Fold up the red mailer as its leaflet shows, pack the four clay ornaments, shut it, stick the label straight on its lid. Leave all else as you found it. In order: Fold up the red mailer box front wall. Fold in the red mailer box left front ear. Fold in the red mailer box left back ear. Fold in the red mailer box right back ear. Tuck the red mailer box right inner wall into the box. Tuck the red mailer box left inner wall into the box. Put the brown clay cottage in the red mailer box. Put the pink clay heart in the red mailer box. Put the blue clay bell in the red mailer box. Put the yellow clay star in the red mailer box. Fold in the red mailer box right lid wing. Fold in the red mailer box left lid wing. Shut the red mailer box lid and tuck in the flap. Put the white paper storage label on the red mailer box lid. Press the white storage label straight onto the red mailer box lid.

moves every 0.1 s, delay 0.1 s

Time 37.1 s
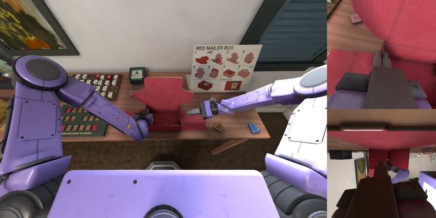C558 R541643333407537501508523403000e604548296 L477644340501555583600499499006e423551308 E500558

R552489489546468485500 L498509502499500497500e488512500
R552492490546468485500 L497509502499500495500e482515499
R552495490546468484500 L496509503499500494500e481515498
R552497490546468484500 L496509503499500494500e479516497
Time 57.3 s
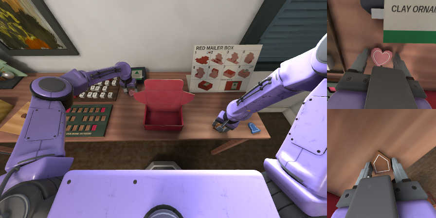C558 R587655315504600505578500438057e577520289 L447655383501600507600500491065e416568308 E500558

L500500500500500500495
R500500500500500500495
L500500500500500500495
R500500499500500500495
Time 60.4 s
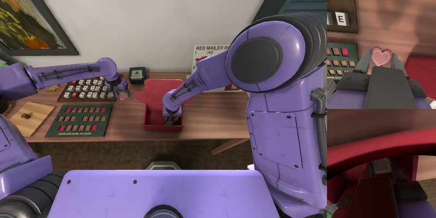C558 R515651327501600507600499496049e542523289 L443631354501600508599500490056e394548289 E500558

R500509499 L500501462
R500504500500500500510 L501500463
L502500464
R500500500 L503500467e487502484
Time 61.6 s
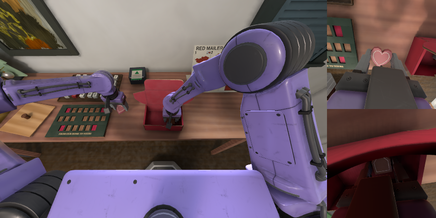C558 R515654327500600507600500496059e541526291 L445631334501600507599500489056e385548279 E500558

R501459498e523475484 L524499485
R501443499 L540499489
R505439499500500500526 L559499493e540484535
R528454497499502500500 L574500498e554483544
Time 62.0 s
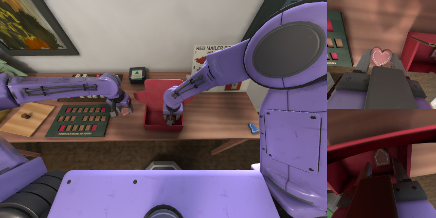C558 R515641326500600508600501497059e547520287 L454631331501600507599500489056e388545282 E500558

R554474495499503500500 L581501500e562487545
R575491493499505500500 L580503501500501499500e564491540
R583499491500505500500 L576506501e563497535
R585502490500507500500 L560517500e553506529
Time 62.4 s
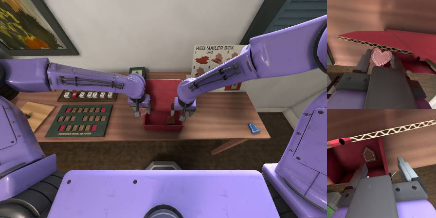C558 R531632325500600507600501494085e560511280 L478632330500600507599501489056e406540295 E500558

R586504489500508500500 L543529500e542514524
R586505490499509499500 L524543501e529522520
R586506490499509499500 L512550501e520526517
R586507490499510499500 L504545501e513525513
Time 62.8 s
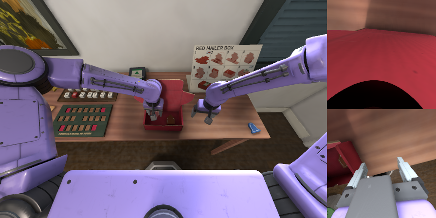C558 R558633322500600507599501485085e576509275 L492641330501600506599500488056e422543304 E500558

R587507490500510499500 L501535500e508520509
R588507489500510499500 L500523500
R588507489500510499500 L499515500
R588507490500511499500 L499509500
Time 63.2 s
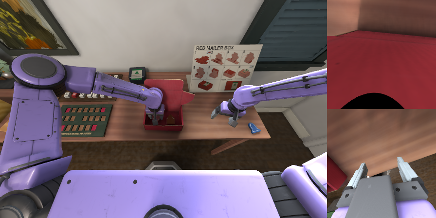C558 R586635319500600507597502475085e591511269 L493652330501600507599500488056e425550307 E500558

R588507490500511499500 L499504501500500500510
R588508490499511498500
R588508490499510498500e531517487 L500500500
R589508490499510498500e523516496
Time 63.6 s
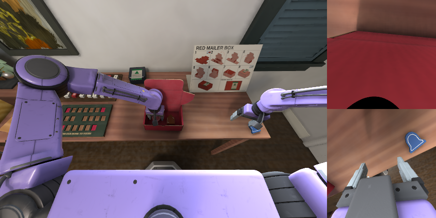C558 R613637316501600507593502463085e605515262 L492654330501600507599500488066e426551308 E500558

R585506491500510499500e518515501 L500496500
R563504493 L500478500
L500458500e491478490
R515500497 L500442500e488470485
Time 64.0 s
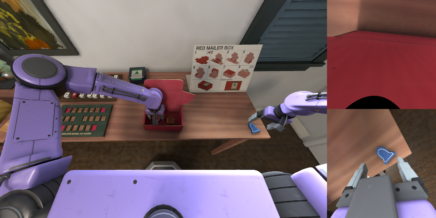C558 R637640313501600506589502455085e612520260 L492651330501600507599500488066e425550307 E500558

L495438499e484469482
L475449497502498500500e469473476
L453464495504496501500e452480469
L435476492505494500500e439488461
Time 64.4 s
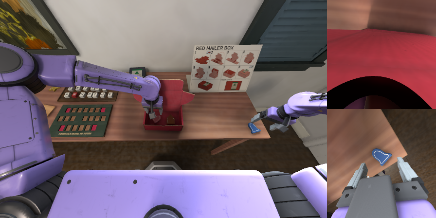C558 R639640312502600506589501454085e612521260 L489633330501600508599500489066e419540302 E500558

L426481491506493500500e433495454
L423482491506493500500e432502447
L427484491505494500500e437509445
L448489493504495500500e455510457
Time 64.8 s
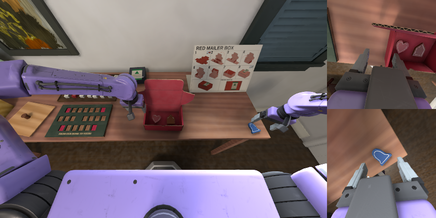C558 R639640312502600506589501454085e613521260 L466626328501599515600500496066e399538288 E500558

Le476507476
L489498498
hold
L499500500
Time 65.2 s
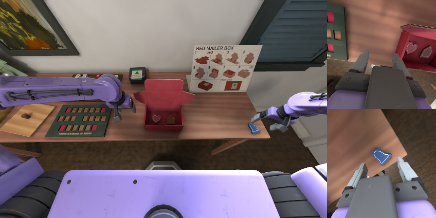C558 R639640312503600506589501454085e613521261 L456624327501598518600499499066e388540278 E500558

hold
R499503501500493500495e500502503
R499509503500479500500
R498515505500467500495
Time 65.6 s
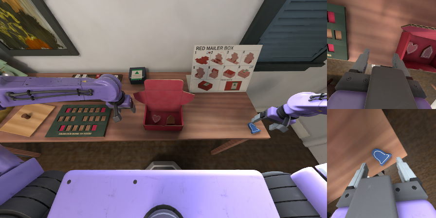C558 R639640313502600506591501458080e613521261 L456624327500598518600500500066e388540278 E500558

R498519506500459499500e515516501
R497520506500456499495e514517503
R497520505500455499500e515519501
R497520504500462500495
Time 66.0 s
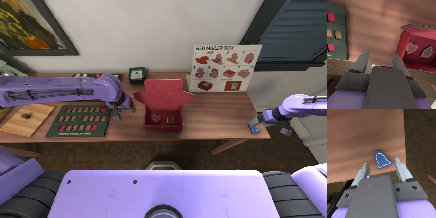C558 R638646314500600507600500500070e617526261 L456624327500598518600500500066e387540278 E500558

R499521503500475500500
R500520501500488500495
R500517501
R499512500
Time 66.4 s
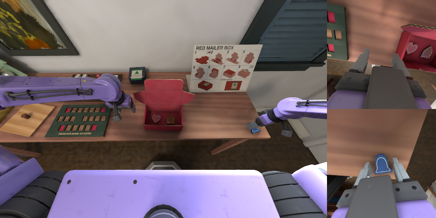C558 R638652315498600506596500528060e621532262 L456623327500598518600500500066e387540278 E500558

hold
R500502500501500500495
hold
R500500500500500500495
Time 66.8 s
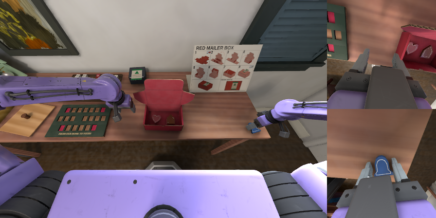C558 R638655315498600506596500528055e622534263 L456623327500598518600500500066e387540278 E500558

hold
R500500500500500500495
hold
R500500499500500500495
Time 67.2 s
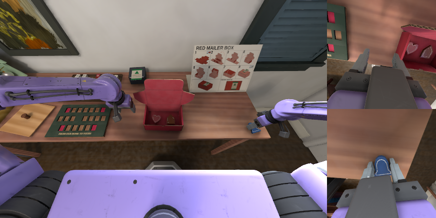C558 R638655315498600506596500528045e622534263 L456624327500598518600500500066e387540277 E500558

hold
R500500500500500500495
hold
R500500500500500500495
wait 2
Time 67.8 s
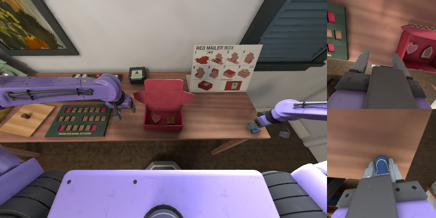C558 R638655315498600507596500528039e622534263 L456623327500598518600500500066e387540278 E500558

R499474500
R495451501e477464491
R482440503500501500500e464454493
R465448503
R444466506
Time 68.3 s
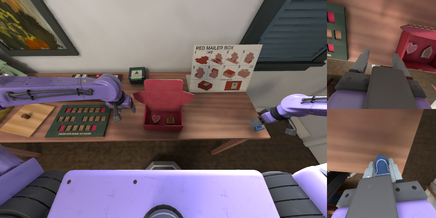C558 R636644316498600507596500528039e616525261 L456624327500598518600500500066e387540278 E500558

R430481508500501500500
R420491509
R416495509500501501500
R414495509500501501500
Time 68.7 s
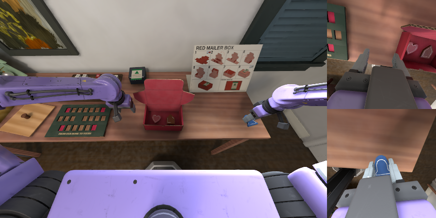C558 R617635318499600507596499527039e603515263 L456623327500598518600500500066e387540278 E500558

R413496509499502501500
R414496509
R413497509
R413496509500501501500e453494514
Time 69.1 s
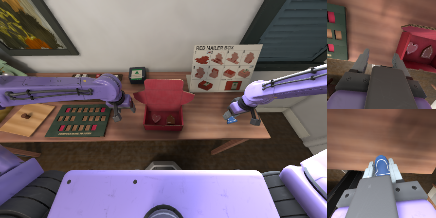C558 R590633322499600506597499525039e587509270 L456623327500598518600500500066e387540278 E500558

R413496509500501501500e454497512
R413496509e454499510
R413497509500501501500e452502509
R413498509500501501500
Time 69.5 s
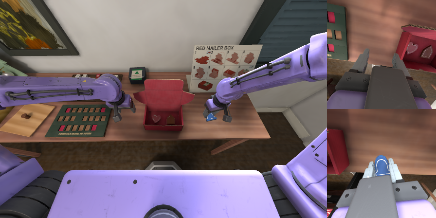C558 R563632325500600506597499524039e571508274 L456624327500598518600500500066e388540278 E500558

R412498509
R413500509500501501500
R415502509e456515509
R426511508e467519516
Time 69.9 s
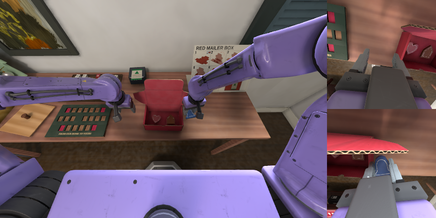C558 R535631328500600506597499523039e554510277 L456624327500598518600500500066e388540278 E500558

R441522506e477523523
R462537504e484527528
R480546502e488531531
R491544501e493528527
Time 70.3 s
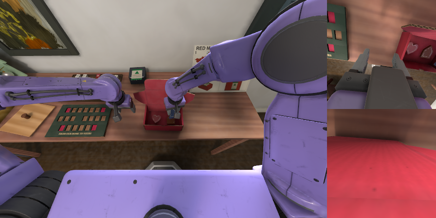C558 R516637330500600506597499523039e544517283 L456624327500598518600500500066e388540278 E500558

R496535501e495522520
R498523501
R499515500
R500508500
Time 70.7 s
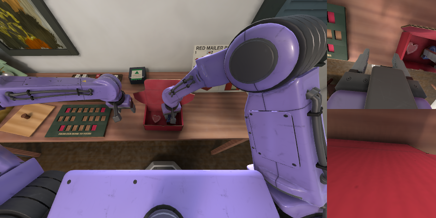C558 R513649331499600506597499523039e542525290 L456624327500598518600500500066e387540277 E500558

R500504500500500500510
hold
hold
hold
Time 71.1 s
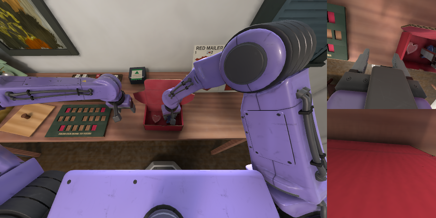C558 R513652331499600506597500523049e542526291 L456624327500598518600500500066e387540278 E500558

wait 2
R500496500
R500481500
R500463500
R500449500
R502444496500503501500
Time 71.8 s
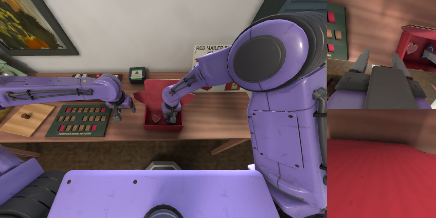C558 R513645331499600506597500523049e543523289 L456624327500598517600500500066e388540277 E500558

R511450480500513500500
R519460464500524500500
R519475466500523500500
R512488478
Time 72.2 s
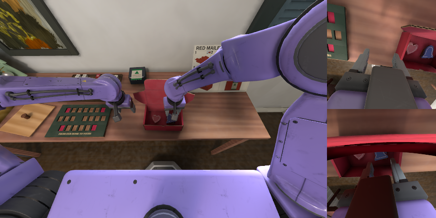C558 R516629324500600507600500508049e548512278 L456624327500598517600500500066e387540277 E500558

hold
hold
hold
R500500499
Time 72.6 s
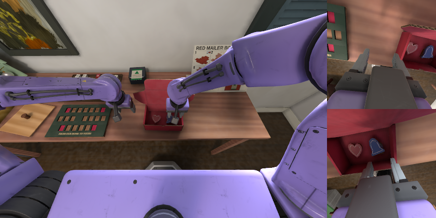C558 R518628321500600507600500499049e549508272 L456624327500598517600500500066e387540277 E500558

B500500502
B500500507
B500500515
B500500523
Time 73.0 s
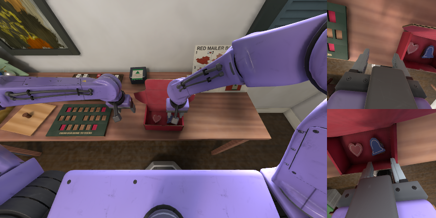C558 R518628321500600507600500499049e549508272 L456624327500598518600500500066e388540278 E500558

B500500530
L499500499 B500500537
B500500544
R499500500 B500500551
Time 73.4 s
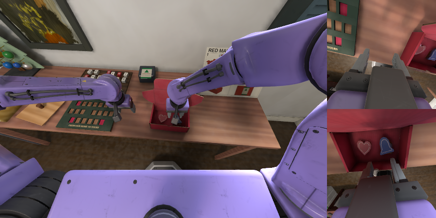C558 R518628321500600507600500499049e549508271 L456624327500598518600500500066e388540279 E500558

B500500557
B500500563
B500500567
B500500572
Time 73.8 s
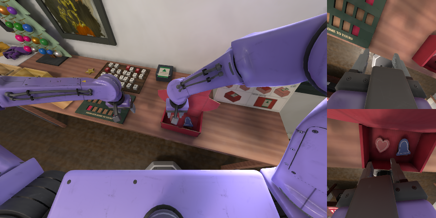C558 R518628321500600507600500499049e550509271 L456624326500598518600500500066e389540280 E500558

B500500575
L499500499 B500500579
B500500581
B500500584
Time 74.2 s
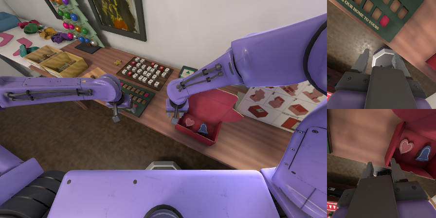C558 R518628321500600507600500499049e550509271 L455624326500598518600500500066e389540281 E500558

B500500585
B500500585
B500500585
R500499500 B500500584
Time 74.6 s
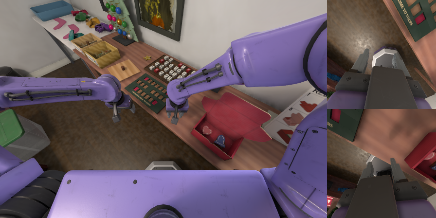C558 R518628321500600507600500499049e550509271 L455624326500598518600500500066e389540281 E500558

B500500582
B500500579
B500500577
B500500573
